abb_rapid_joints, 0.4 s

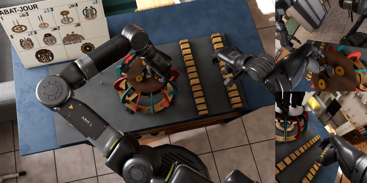R joints 92 5 -91 77 84 -53 13, 491 155 211, 0 0 -100, 47 88 0, 36, tips 15 22 124, 23 72 125, 6 72 125, -10 40 66, -21 39 60. L joints 118 85 -119 109 126 -73 -70, 339 343 206, 0 0 -100, -4 100 0, 21, tips 15 -28 124, 24 -64 126, 6 -64 126, -10 -40 66, -21 -39 59. Torso joints 322. Base. Camera 21 234 1165, 22 14 -96, 51 -86 -1
T_ROB_R: MoveAbsJ [92.1,4.5,-90.5,76.8,83.7,-53.4,12.6], vmax, fine, tool0;
T_ROB_R: g_MoveTo 35.7;
T_ROB_R: Set_thumb [14.8,21.5,124.2];
T_ROB_R: Set_index [23.5,72.3,125.1];
T_ROB_R: Set_middle [6.4,72.1,124.8];
T_ROB_R: Set_ring [-10.1,40.3,66.1];
T_ROB_R: Set_little [-21.2,39.0,59.7];
T_ROB_L: MoveAbsJ [118.1,84.6,-118.7,108.7,126.2,-72.8,-70.2], vmax, fine, tool0;
T_ROB_L: g_MoveTo 20.9;
T_ROB_L: Set_thumb [15.2,-27.8,124.1];
T_ROB_L: Set_index [23.9,-63.9,125.6];
T_ROB_L: Set_middle [5.9,-63.5,125.5];
T_ROB_L: Set_ring [-9.9,-40.0,66.1];
T_ROB_L: Set_little [-21.0,-39.2,59.3];
Set_torso [322.3];
Set_base [0.0,0.0,0.0];

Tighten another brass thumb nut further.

T_ROB_R: MoveAbsJ [92.2,4.5,-90.6,76.8,83.7,-53.4,12.6], vmax, fine, tool0;
T_ROB_R: g_MoveTo 35.9;
T_ROB_R: Set_thumb [15.0,21.6,124.9];
T_ROB_R: Set_index [23.5,72.7,125.8];
T_ROB_R: Set_middle [6.5,72.8,124.8];
T_ROB_R: Set_ring [-10.1,40.5,66.0];
T_ROB_R: Set_little [-21.0,39.0,59.8];
T_ROB_L: MoveAbsJ [118.0,84.6,-118.7,108.6,126.1,-72.8,-70.3], vmax, fine, tool0;
T_ROB_L: g_MoveTo 2.5;
T_ROB_L: Set_thumb [16.1,-44.1,119.4];
T_ROB_L: Set_index [22.2,-54.4,123.1];
T_ROB_L: Set_middle [5.4,-54.3,121.8];
T_ROB_L: Set_ring [-9.9,-40.0,63.1];
T_ROB_L: Set_little [-21.0,-39.2,56.4];
Set_base [0.1,0.0,0.0];
